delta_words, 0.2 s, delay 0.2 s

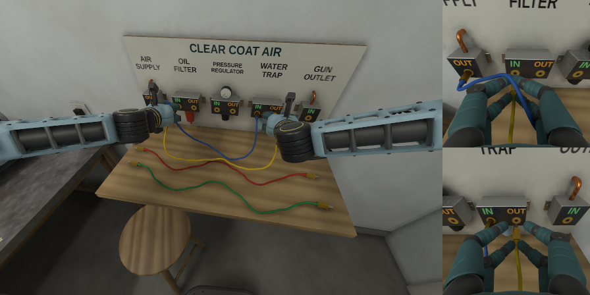R 182 315 442, 14 40 91, 99 0 -15, 22, tips 19 -20 131, 19 19 131, -19 9 131, -19 -9 131. L -171 314 498, 15 39 91, 99 -1 -16, 0, tips 18 -2 128, 19 -11 129, -19 -14 131, -19 5 131. Base. Head 4 45. Camera 460, 0 71 71, 100 0 0

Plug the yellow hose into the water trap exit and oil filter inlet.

R right 1 open 1t500500500i500500500m500452450r500548451 L right 2 up 1 tipaway 0 open 23t500522503i500491502m500549454r500454448
